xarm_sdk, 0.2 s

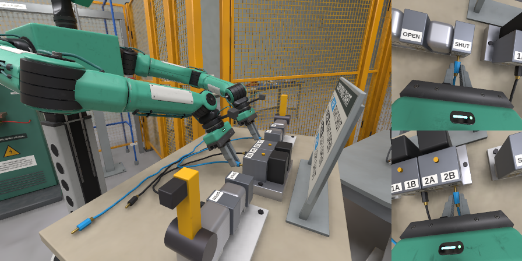R 712 59 67, 49 5 -87, -6 -99 -9, 14. L 729 317 68, 48 -6 -87, -7 -100 3, 14. Camera 884 -474 352, -48 83 -30, 87 49 -5
right.set_servo_cartesian([712.5, 58.9, 67.4, -174.1, -29.0, -6.6])
right.set_gripper_position(110)
left.set_servo_cartesian([729.1, 317.1, 67.6, 178.3, -29.0, -3.1])
left.set_gripper_position(110)

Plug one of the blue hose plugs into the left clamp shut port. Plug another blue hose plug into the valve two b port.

right.set_servo_cartesian([721.9, 58.3, 68.5, -174.1, -29.1, -6.6])
right.set_gripper_position(2)
left.set_servo_cartesian([738.5, 316.4, 68.5, 178.3, -29.1, -3.1])
left.set_gripper_position(0)
